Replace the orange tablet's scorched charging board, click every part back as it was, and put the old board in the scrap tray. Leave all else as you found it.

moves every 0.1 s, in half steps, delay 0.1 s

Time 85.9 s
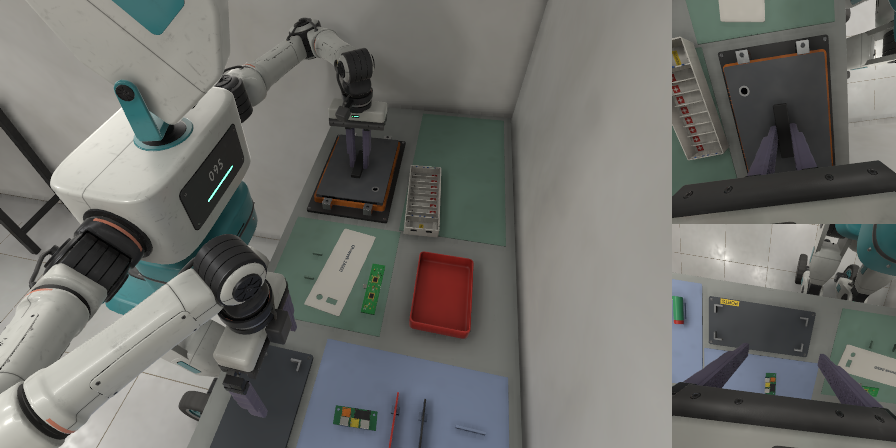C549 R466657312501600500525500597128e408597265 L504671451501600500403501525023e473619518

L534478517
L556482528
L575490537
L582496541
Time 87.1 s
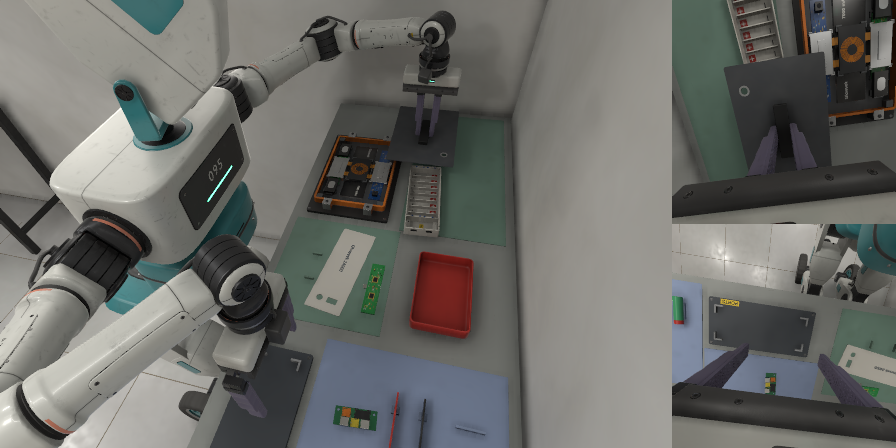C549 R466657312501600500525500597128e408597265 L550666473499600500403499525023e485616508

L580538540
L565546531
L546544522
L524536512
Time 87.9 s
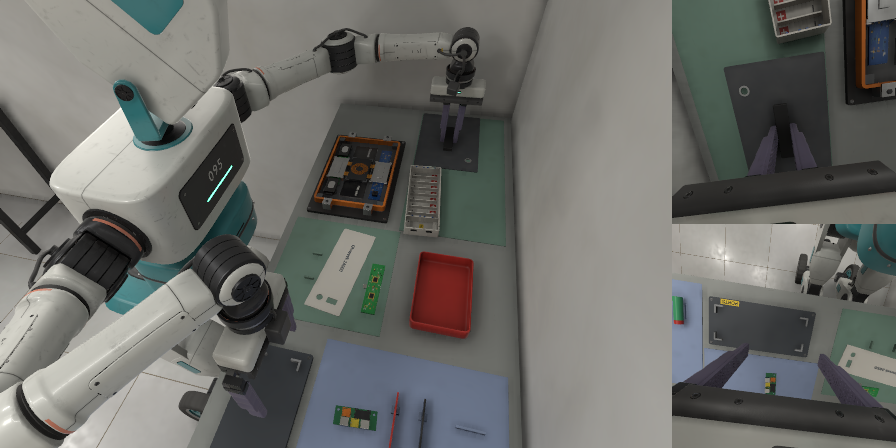C549 R466657312501600500525500597128e408597265 L567680482500600500403500525023e494619497

L500506500
hold
hold
L500504500
L500502500500500500510
L500500500500500500505
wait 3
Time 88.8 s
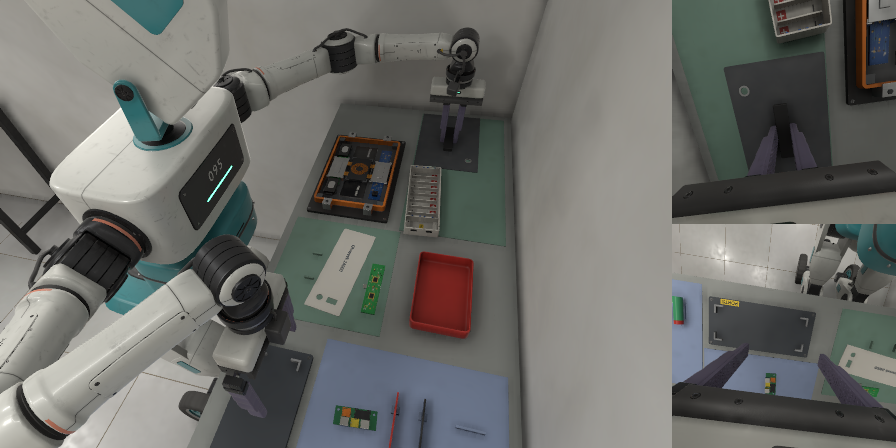C549 R466657312501600500525500597128e408597264 L567680482500600500403500525027e494619497

hold
hold
L500490500
L500480500
L501472498
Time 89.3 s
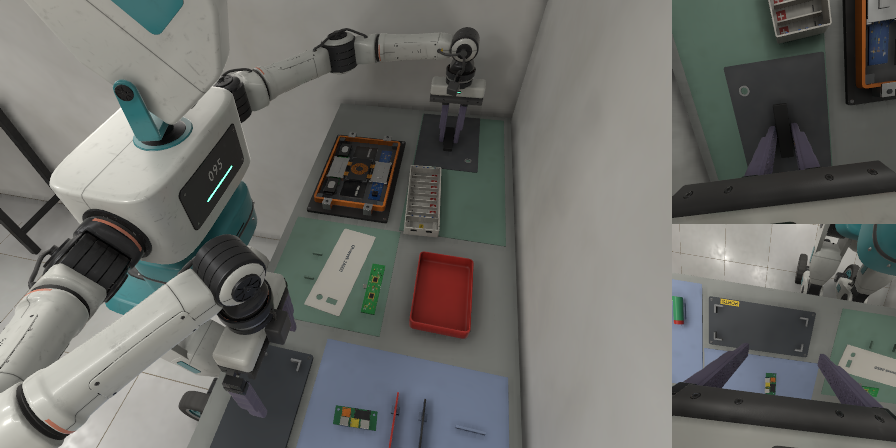C549 R466657312501600500525500597128e408597264 L567679482500600500403500525028e494619497

L499468496500500500495
L485460490
L469456480
L448466465
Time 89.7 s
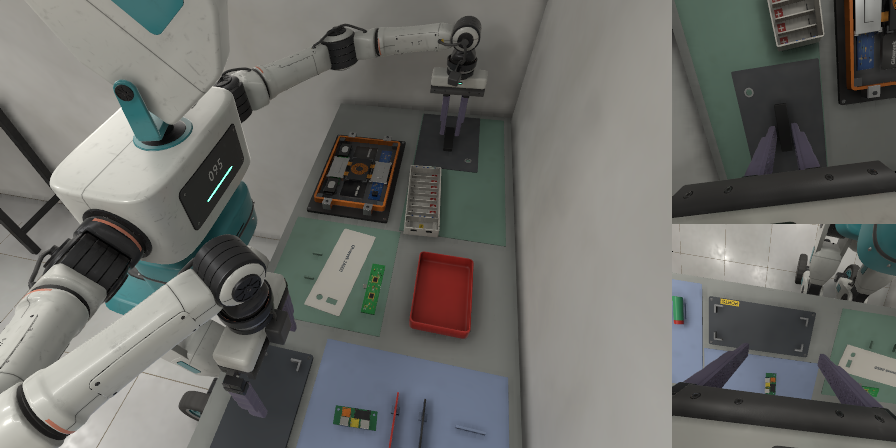C549 R466657312501600500525500597128e408597264 L566672481500600500403500525027e494616498

L431482453
L423492447
L423496447
L424500445
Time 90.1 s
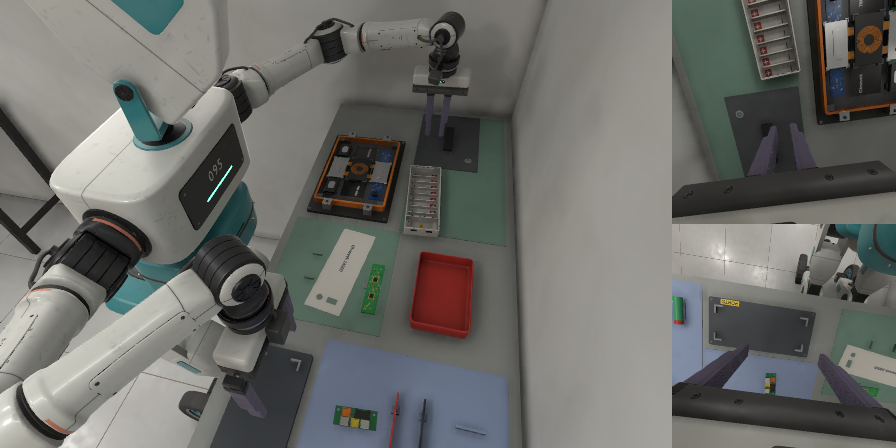C549 R466657312501600500525500597128e408597265 L552666471501600501403501525023e487616506

L424502445
L422502445
L423504447e483496515
L422506445
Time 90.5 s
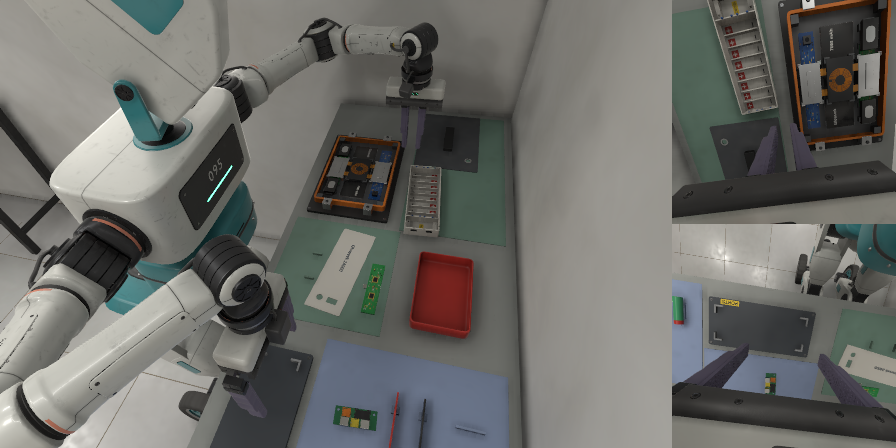C549 R466657312501600500525500597128e408597265 L533666458501600501403501525023e482617511

L427508446
L440518459
L459528472
L479520485
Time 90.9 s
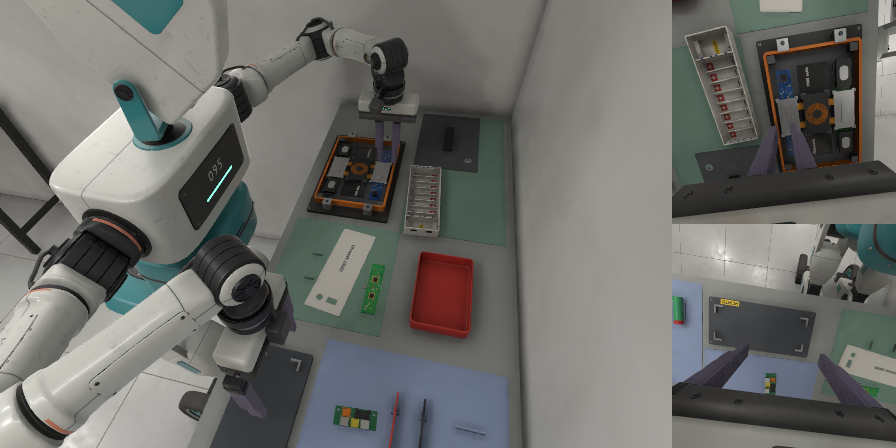C549 R466657312501600500525500597128e408597264 L520668449501600501403501525023e481617511

hold
L499500498
hold
L500502500
L500512500
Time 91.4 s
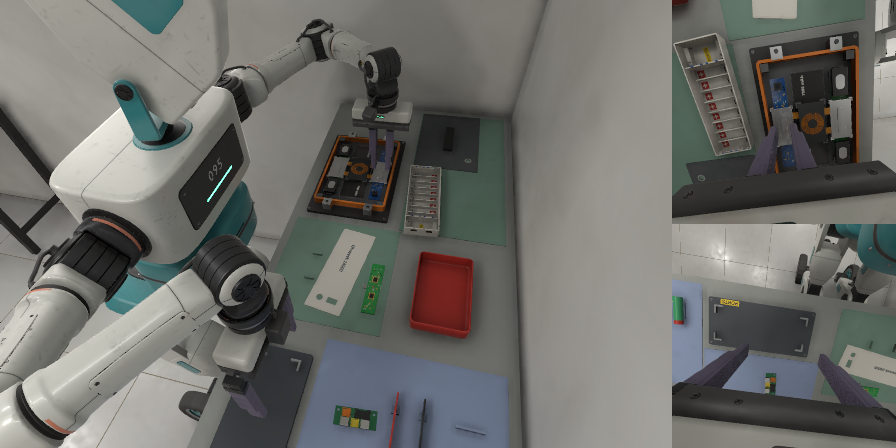C549 R466657312501600500525500597128e408597264 L517671447500600500403500525023e481618511

L502522499
L502522499
L500518500
hold
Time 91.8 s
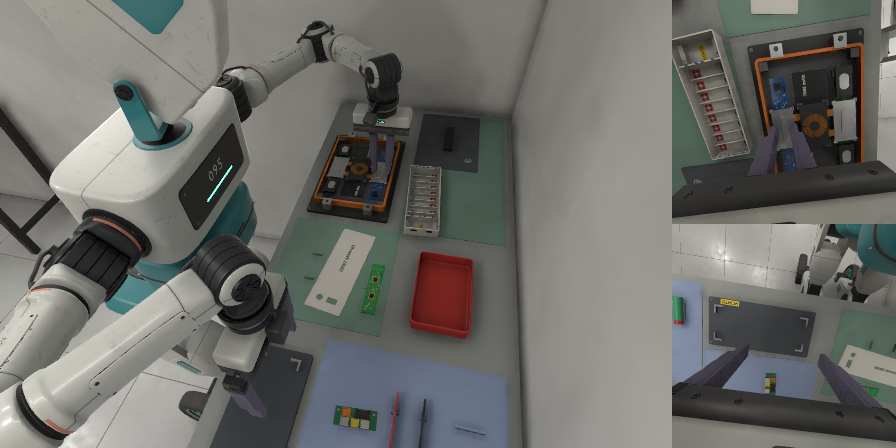C549 R466657312501600500525500597128e408597264 L517675447500600500403500525023e481619512

L500502500
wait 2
L500502500498500501477
hold
L500502500500500500500
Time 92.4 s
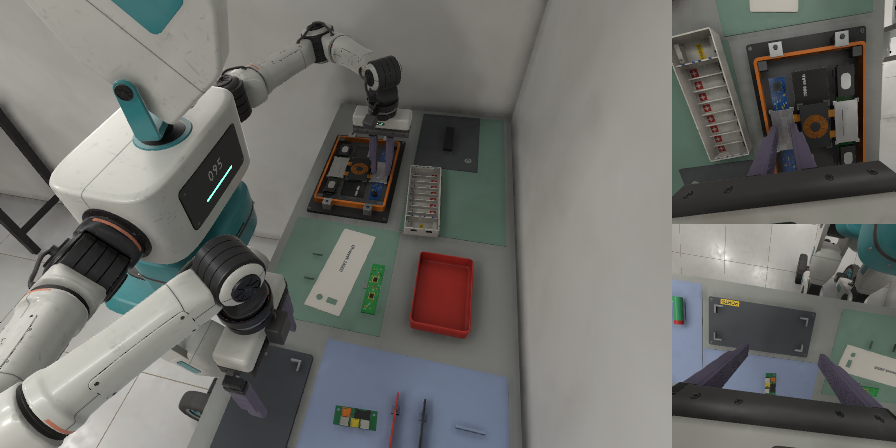C549 R466657312501600500525499597128e408597264 L517676447500600500403500525023e481619512

hold
hold
hold
L502498499
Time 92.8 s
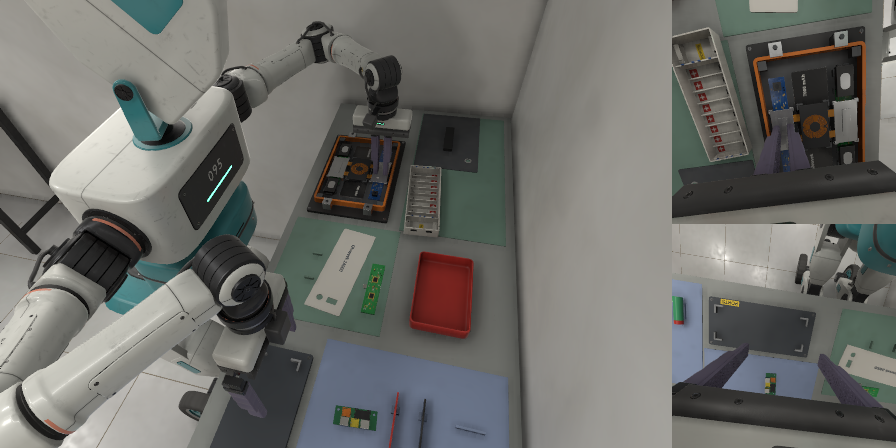C549 R466657312501600500525500597128e408597264 L517675447500600500403500525013e481619512

L502490499
L502482499
L502472499
L500472492
L499468475
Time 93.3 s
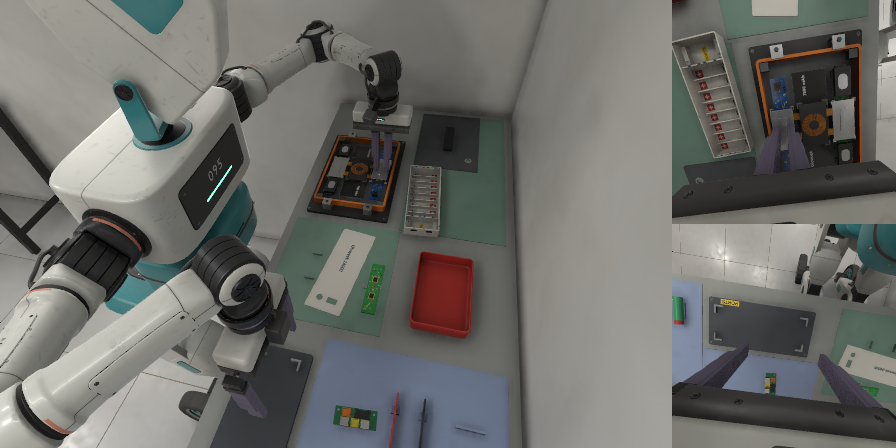C549 R466657312501600500525500597128e408597264 L517672447500600500403500525013e481618512

L499472452
L499484430e545484452
L499494417e550484440
L498496413e548484434
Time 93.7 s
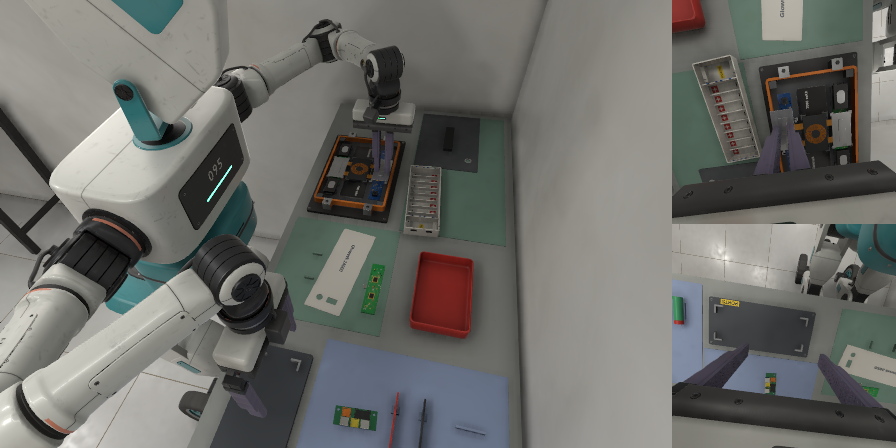C549 R466657312501600500525500597128e408597264 L517667437500600500403500525013e488615504

L498496413
L498498413
L500502413
L500506413
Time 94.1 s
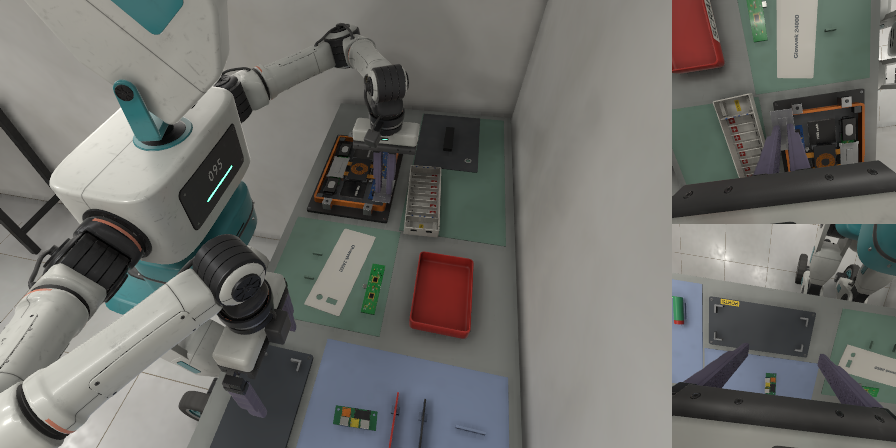C549 R466657312501600500525500597128e408597265 L517666418500600500403500525013e498613489

L498516413
L498530413
L500542425
L501546446
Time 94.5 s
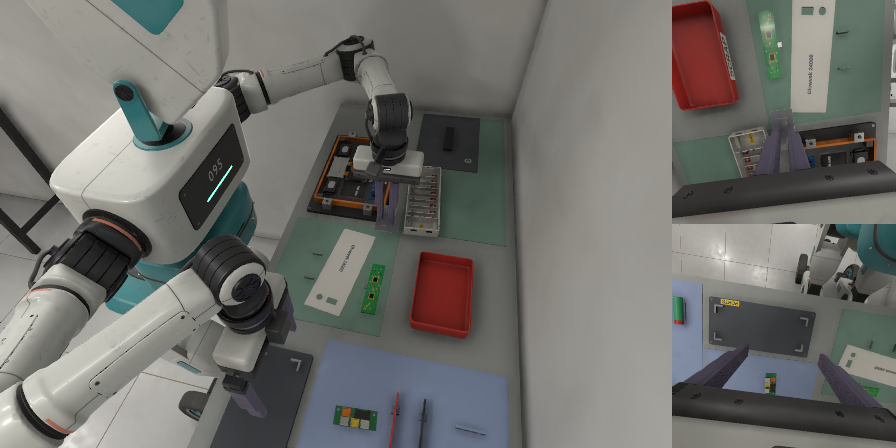C549 R466657312501600500525500597128e408597265 L517670398500600501403500525013e505613471

L501540466
L500530485
L499520498
L499516502
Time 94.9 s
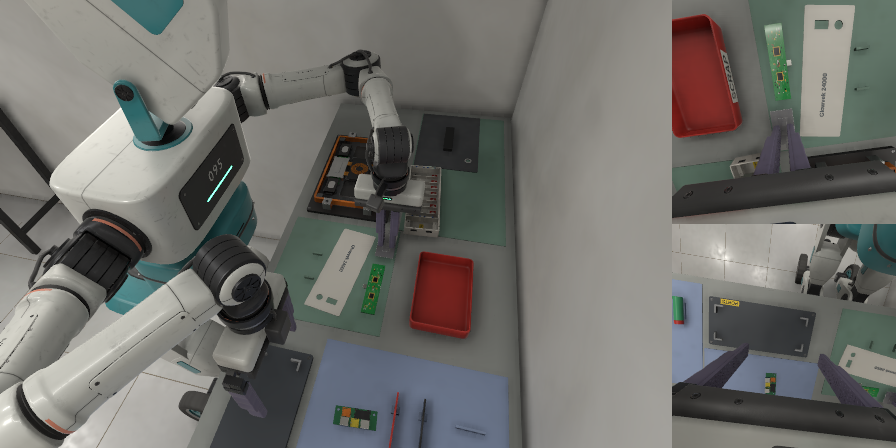C549 R466657312501600500525500597128e408597265 L517679390500600500403500525013e507617464

L501512502
hold
hold
L501504502
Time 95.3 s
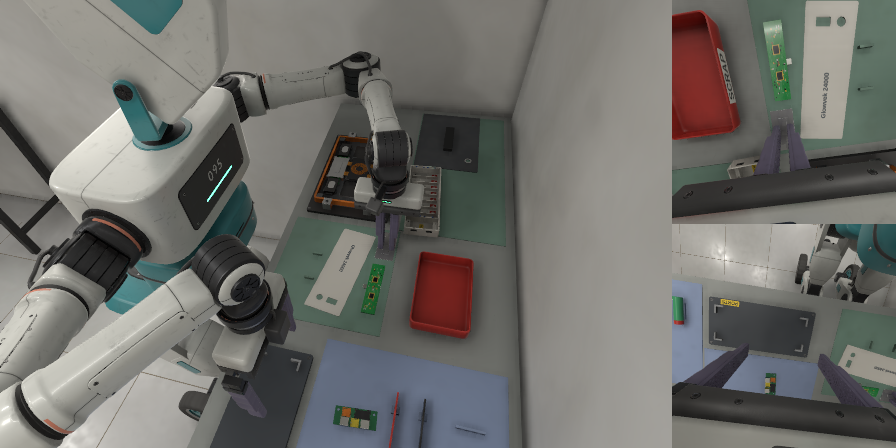C549 R466657312501600500525500597128e408597265 L517680390500600500403500525013e507618464

L501502502500500500510
L501500502500500500504
hold
hold
hold
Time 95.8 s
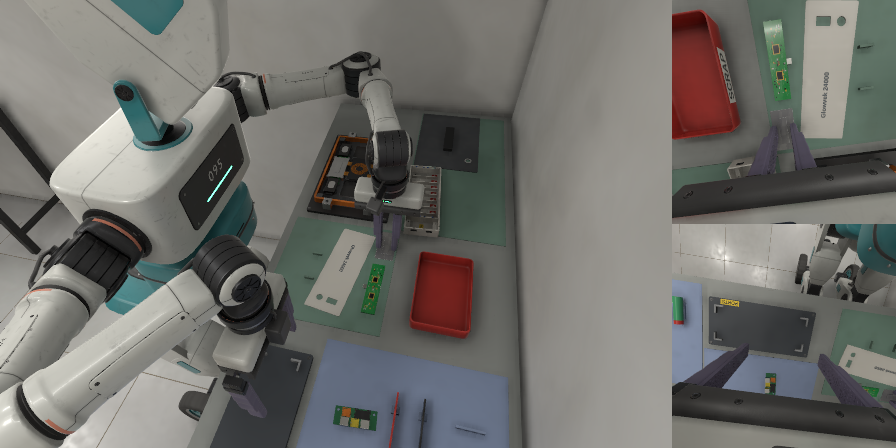C549 R466657312501600500525500597128e408597265 L517680390500600500403500525023e507618465

hold
L500498500
L500488500
L499472502500500500506
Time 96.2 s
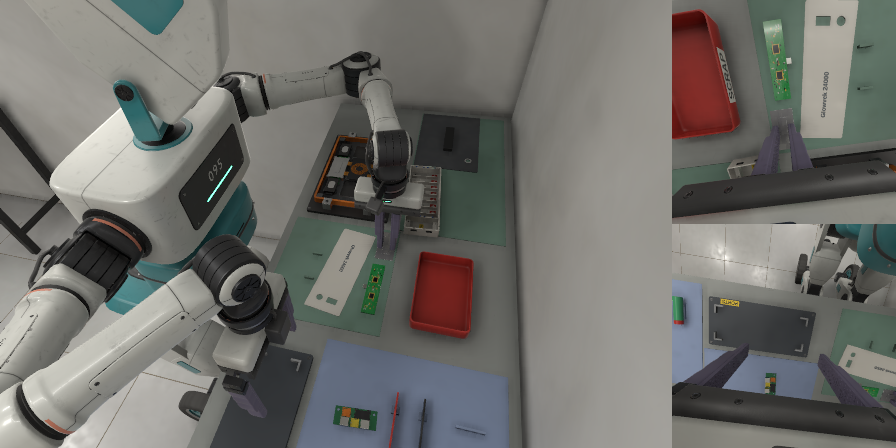C549 R466657312501600500525500597128e408597265 L517680390500600500403500525017e507618465

L494460514
L486454533e492470529
L477454557
L467462576
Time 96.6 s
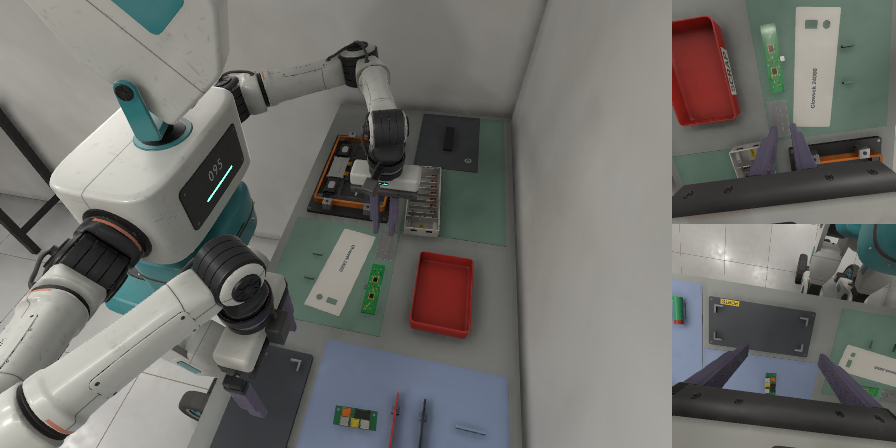C549 R466657312501600500525499597128e408597264 L515670395501600500403501525023e506613468

L465476583
L466490585
L466498585
L464500585
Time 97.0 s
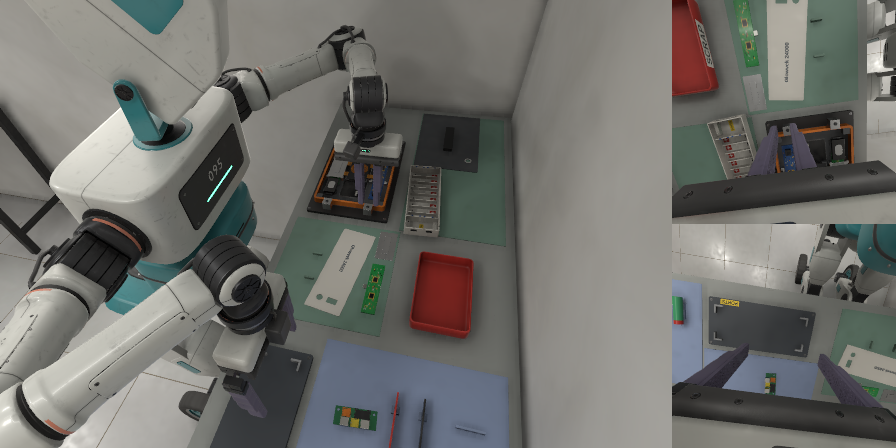C549 R466657312501600500525499597128e408597264 L507666414501600499403501525023e500612485

L463500583
L465502583
L465504583
L465504583
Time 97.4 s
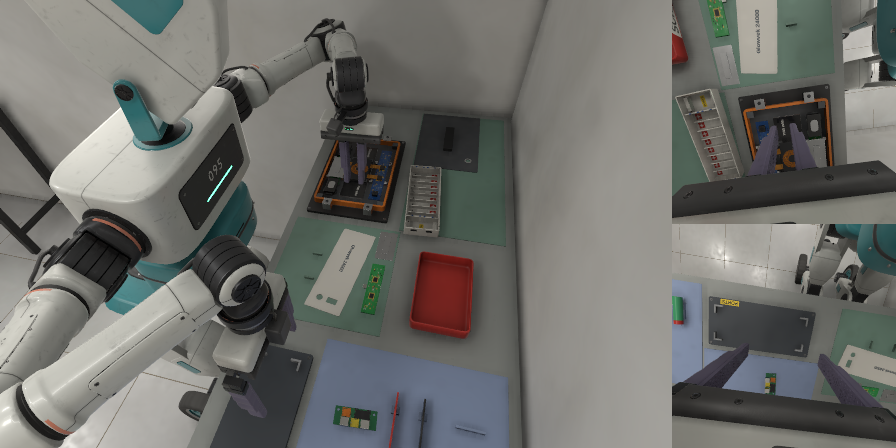C549 R466657312501600501525499597128e408597264 L499666432501600499403501525023e489614503

L466506585
L467508580
L474520563
L481532543
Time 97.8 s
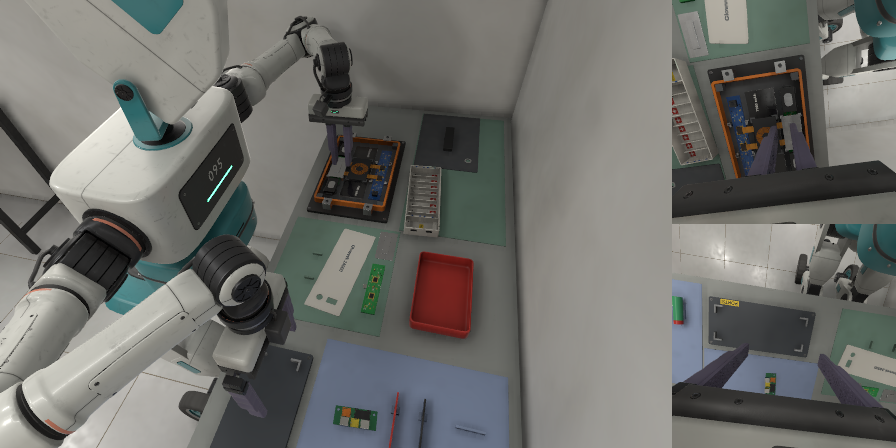C549 R466657312501600500525499597128e408597264 L492668450501600499403501525023e471618519

L490532522
L498524507
L502518499
L502516499
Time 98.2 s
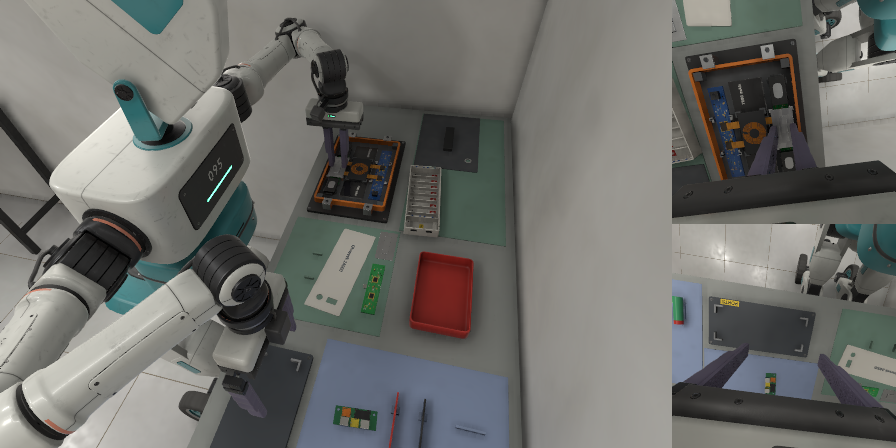C549 R466657312501600500525499597128e408597264 L490674454500600500403500525023e463620523

hold
hold
L500502500500500500477
hold
hold
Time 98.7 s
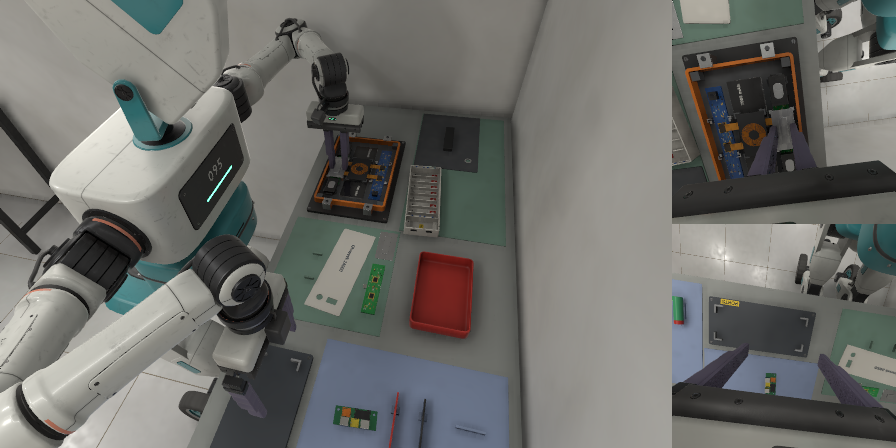C549 R466657312501600500525500597128e408597264 L490676454500600500403500525023e463620523

hold
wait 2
L502494499
L502486499
L502476499
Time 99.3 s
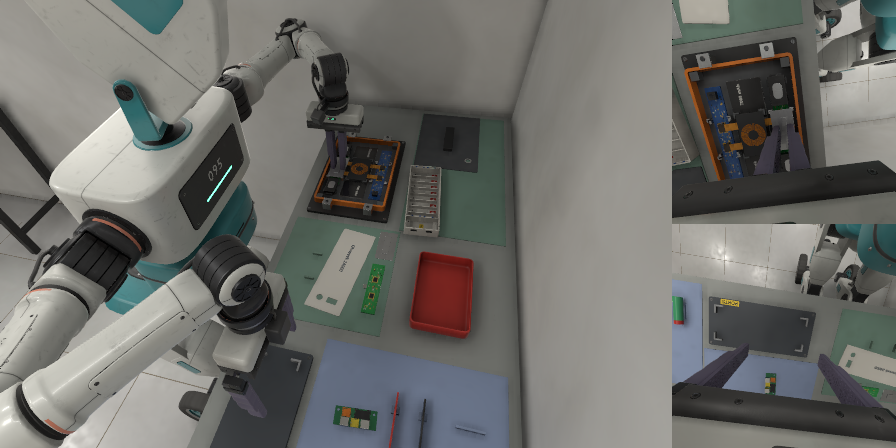C549 R466657312501600500525500597128e408597265 L490675454500600500403500525013e463620523

L499470496
L496470480
L492468458
L489476430e574474452
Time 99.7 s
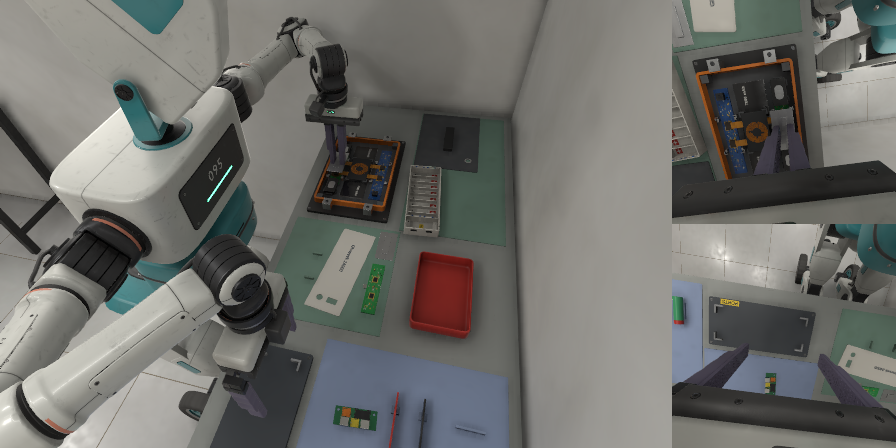C549 R466657312501600500525500597128e408597264 L490670452500600500403500525013e466619522

L486490408e589468433
L484496401
L484498399
L483500397
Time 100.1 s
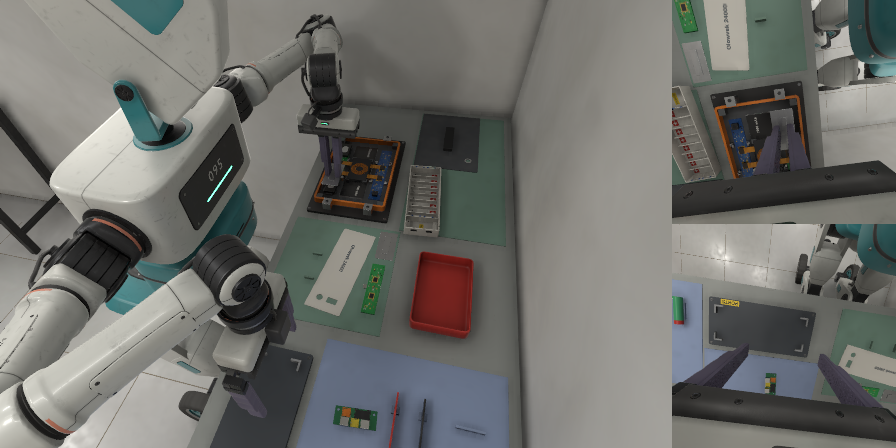C549 R466657312501600500525500597128e408597265 L487666434500600501403500525013e485613507

L483504397
L484520399498500501500
L483536403e544502400
L486546423e530508421
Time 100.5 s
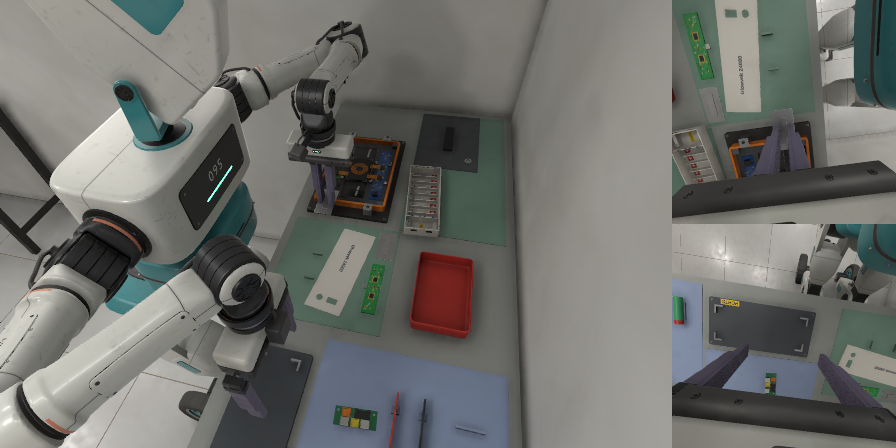C549 R466657312501600500525500597128e408597265 L483668411500600501403500525013e501610483

L494544448
L499536473
L500526492
L500518500
